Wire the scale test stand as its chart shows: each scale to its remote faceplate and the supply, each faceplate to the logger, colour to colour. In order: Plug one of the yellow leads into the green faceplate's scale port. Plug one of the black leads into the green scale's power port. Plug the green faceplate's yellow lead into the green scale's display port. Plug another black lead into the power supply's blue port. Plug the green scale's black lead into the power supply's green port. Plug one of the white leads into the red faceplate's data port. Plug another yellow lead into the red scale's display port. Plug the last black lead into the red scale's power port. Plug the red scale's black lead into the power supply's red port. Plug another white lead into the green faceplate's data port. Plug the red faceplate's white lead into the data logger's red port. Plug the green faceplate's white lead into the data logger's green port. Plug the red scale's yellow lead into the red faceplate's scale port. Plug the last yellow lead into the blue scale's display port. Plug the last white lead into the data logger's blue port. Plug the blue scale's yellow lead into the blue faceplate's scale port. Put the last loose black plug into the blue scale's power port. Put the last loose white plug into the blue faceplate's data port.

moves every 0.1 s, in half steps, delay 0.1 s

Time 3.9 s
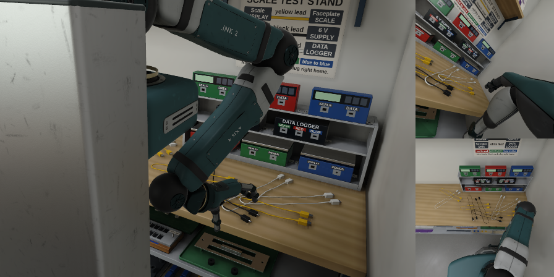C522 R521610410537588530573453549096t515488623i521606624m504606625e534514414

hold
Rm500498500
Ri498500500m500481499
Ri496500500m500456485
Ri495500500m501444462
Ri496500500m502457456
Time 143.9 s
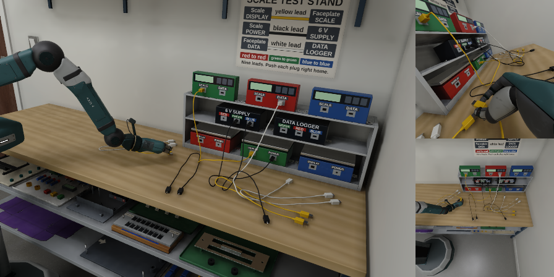C522 R467631551541550576588499453006t515531624i516559626m507544566e372537505

R591488517494500501500t501509497i501491497m500501498
R586492529494498501500t501510497i501490497
R569496536496496500500t501511497i502488496m500500498
R550498538497496499500t501512497i502487496
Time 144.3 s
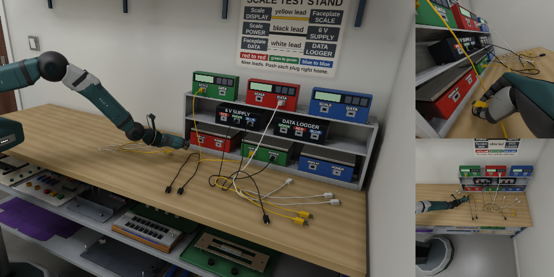C522 R485629556539554574589498454005t515532624i516559626m507545564e376548506

R534498536497496499500t502513496i503486495
R524498533499496498500
R514498524i502486495
R508500514t501509498i501489497
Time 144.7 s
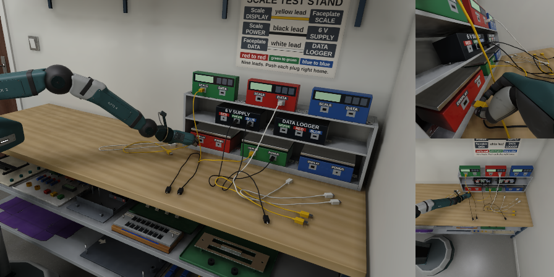C522 R492629564537555574590497457005t515532624i517559626m507545563e377556508

R504500507500500500500t500505499i500493498
Ri501492498
Rt501507499m500500501
hold
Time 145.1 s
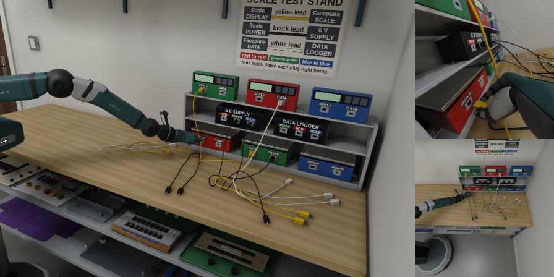C522 R493629565537555575590497457006t515531624i516559626m507545563e377558509

hold
hold
hold
R501500502t501508498i502491497
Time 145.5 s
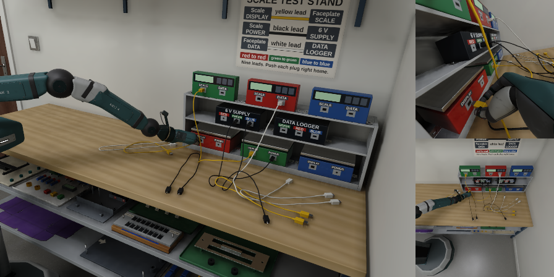C522 R493629565537555575590497457006t515532625i516559626m507545564e377558509

R503500505501500502500
R505502509502500503500
R504502507
R503500505
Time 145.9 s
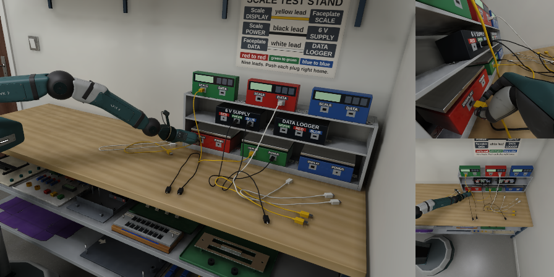C522 R494629567536555575590499457005t515532625i517559626m507545564e377560509

R503498505
R503498505
R505500504
R505502504
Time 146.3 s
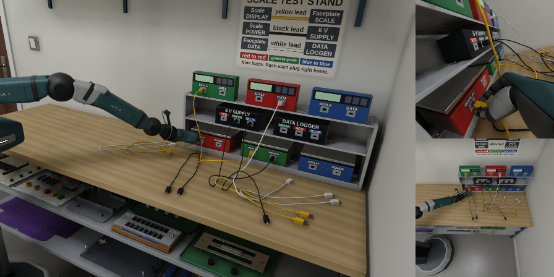C522 R495629568536555575590499457005t515532625i517559626m507545564e377562509

R505500504
Ri500490497
Rt501510497i501489497
Rt501512497i501488496m500500499
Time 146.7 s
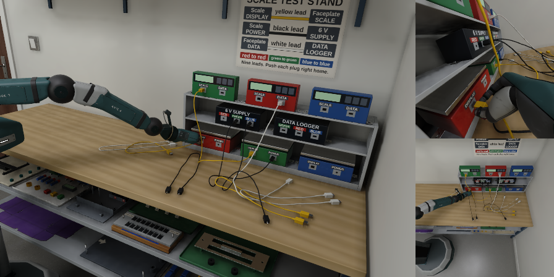C522 R495629568536555575590499457005t515531625i516558626m507545564e377563509

Rt501513496i502486495
Rt502515496i503485495
R501500502502500499500t502519494i503481493
R502504503513506499500t503527489i505473487
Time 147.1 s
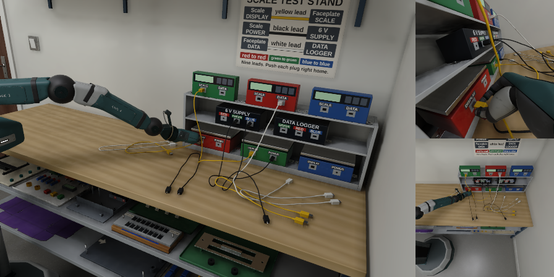C522 R495629568536555575590499457005t514532625i516558626m507545563e377563509

R506506506522508499500t504529488i506471486
R506506506518506499500t504529488i506471486
hold
R503500505
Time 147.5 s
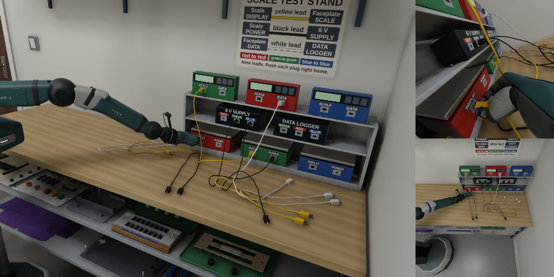C522 R496630569540546579588504453003t513533624i516558626m507545563e377566510

R504502511
R506502515
R506502518500498500500
R506502518
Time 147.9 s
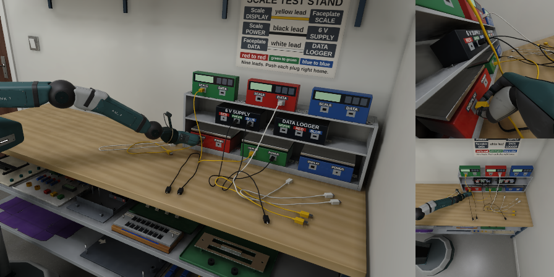C522 R497630570540546580588504454002t512534624i516558626m507545563e377568510

R506504522
hold
hold
R504502511
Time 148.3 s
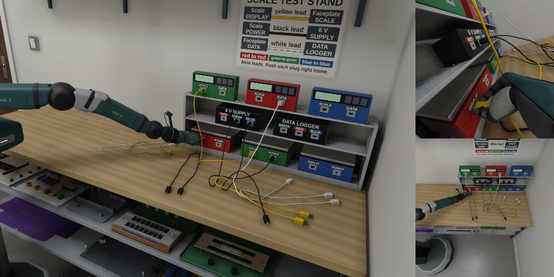C522 R497630571539546580589504454002t511534624i516558626m507545563e377569510

R502500508t506519493i504479491m500500502
R502500508t504504498i501496497m500500504
R502500508t504492501i500508499m500498508
R504498507t503490501i498510499m499499509
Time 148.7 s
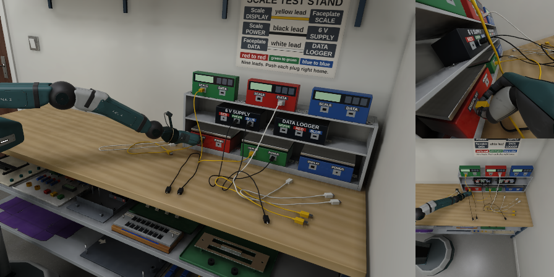C522 R497630571539546580589504454005t513533623i516561625m507544567e377569510

R501498502t503492501
R498498497t502491501i498510501m500500504
R491496489500502500500t503492501
R484490472i500502500m500500501
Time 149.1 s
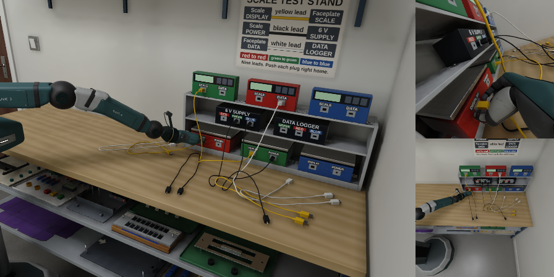C522 R496629571540546580589504454019t516523624i514571625m506543574e377566510

R476486458500504500500t500499500i501498500
R466484450500504500500t499503500
R456482444500504500500
R447480436500506500500
